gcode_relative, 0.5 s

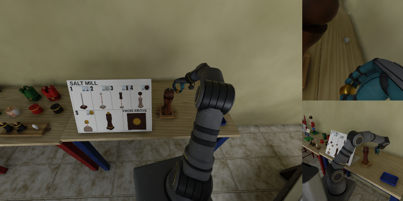R 539 -160 906, 0 0 -100, 80 60 0, 18, tips 13 24 104, 20 53 105, 5 55 105. Base. Camera 17 140 1446, 65 -16 -74, -23 -97 0

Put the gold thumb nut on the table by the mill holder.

G91 G1 X0.2 Y0.0 Z-60.6 A-0.2 B0.1 C-7.2 S3.3
M100 (thumb) -1.2 -3.6 1.0
M100 (index) -0.1 1.0 -0.3
M100 (middle) 0.1 1.7 0.7
